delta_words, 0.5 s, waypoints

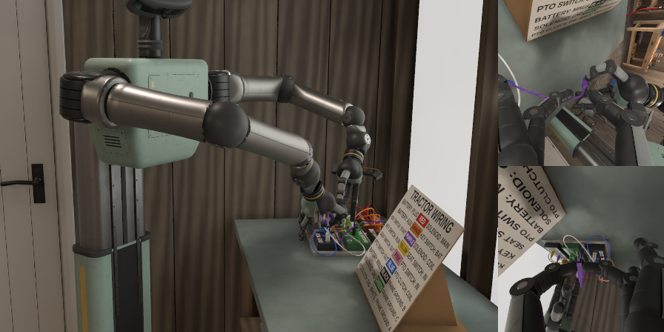R 229 458 1497, 36 77 53, -93 27 23, 5, tips 0 -14 129, 23 80 144, 0 9 131, -23 80 144. L 274 404 1558, -32 67 -67, -24 -74 -62, 22, tips 0 21 145, 23 -101 131, 0 -19 147, -23 -103 129. Base. Camera 606, 0 19 98, 100 -1 0

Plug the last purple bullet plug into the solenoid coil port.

R right 0 tipaway 0 close 5t500503498i500500500m500494497r500500500 L left 39 down 22 near 20 tipnear 4 cw 6 tipright 4 close 1t500500500i500498498m500500500r500500500 B500500500
